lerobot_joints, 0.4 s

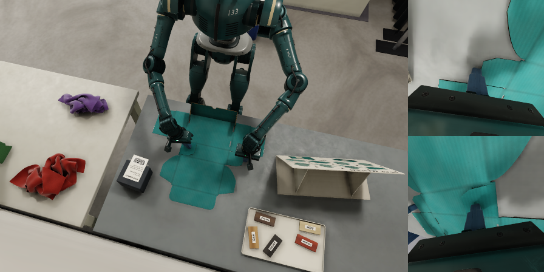R joints 56 8 -58 49 68 -74 28, 568 -24 22, -1 38 -92, 3 -92 -38, 0. L joints 71 33 -94 60 83 -69 30, 561 260 12, 1 0 -100, 2 -100 0, 0. Torso joints 421. Base. Camera 1060 205 1289, -40 -12 -91, -26 96 -1
{"right_j1.pos": 56.2, "right_j2.pos": 7.7, "right_j3.pos": -58.2, "right_j4.pos": 48.5, "right_j5.pos": 68.3, "right_j6.pos": -73.9, "right_j7.pos": 27.5, "right_grip.pos": 0, "left_j1.pos": 70.8, "left_j2.pos": 32.8, "left_j3.pos": -93.8, "left_j4.pos": 60.1, "left_j5.pos": 82.7, "left_j6.pos": -69.4, "left_j7.pos": 30.3, "left_grip.pos": 0, "t1.pos": 421.3, "forward.pos": 0.0, "left.pos": 0.0, "turn_left.pos": 0.0}

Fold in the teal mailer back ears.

{"right_j1.pos": 56.0, "right_j2.pos": 6.8, "right_j3.pos": -58.2, "right_j4.pos": 46.1, "right_j5.pos": 68.2, "right_j6.pos": -72.9, "right_j7.pos": 26.1, "right_grip.pos": 0, "left_j1.pos": 70.6, "left_j2.pos": 32.3, "left_j3.pos": -93.6, "left_j4.pos": 60.2, "left_j5.pos": 82.8, "left_j6.pos": -69.1, "left_j7.pos": 30.7, "left_grip.pos": 0, "t1.pos": 420.8, "forward.pos": 0.0, "left.pos": 0.0, "turn_left.pos": 0.0}
